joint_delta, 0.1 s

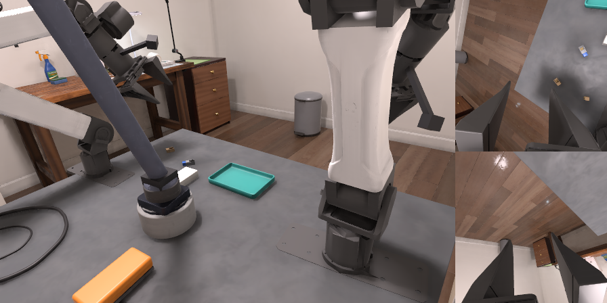R joints -8 -15 121 54 61 -48, 321 -284 116, 36 44 -82, -72 69 5, 62. L joints 9 -51 133 65 80 100, 231 201 171, 51 -25 -83, -86 -4 -51, 63. Camera -283 -348 340, 73 52 -44, 54 -84 -9

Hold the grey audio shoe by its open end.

R588484515501498486496 L543504480515527406496
